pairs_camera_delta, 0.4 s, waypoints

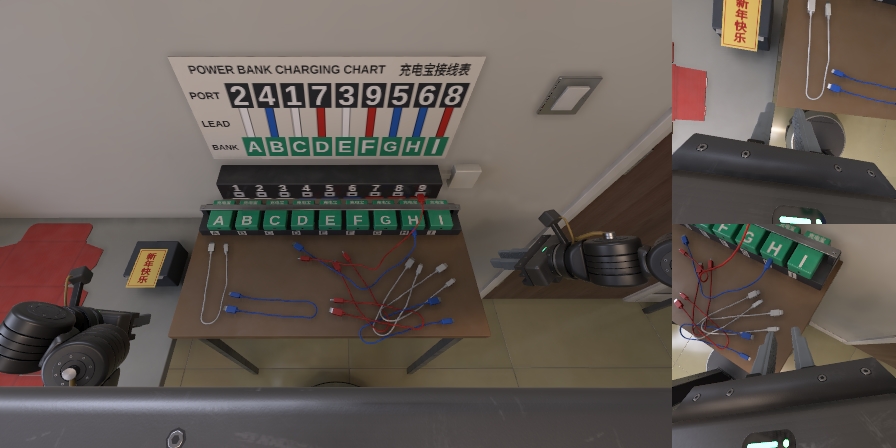R 374 79 683, -38 9 92, 75 -55 37, 22. L -408 193 615, 3 19 98, 100 7 -5, 27. Base. Head 0 56. Camera 770, 0 -56 -83

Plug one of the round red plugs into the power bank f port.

R: position x=-152 y=+4 z=+33 rotation rx=-3.6 ry=-5.0 rz=-14.2 | L: position x=+0 y=+0 z=+0 | base forward=+0 left=+0 turn_left=+0.0
